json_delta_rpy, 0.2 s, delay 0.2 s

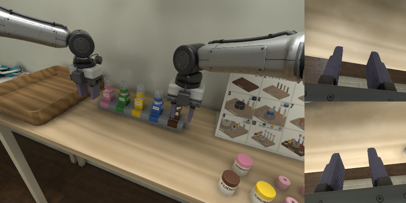R 74 -167 141, 0 0 -100, 0 -100 0, 41. L 69 171 139, 0 0 -100, -1 -100 0, 40. Base. Camera -349 -199 422, 82 25 -51, 33 -94 6

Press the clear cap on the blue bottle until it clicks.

{}
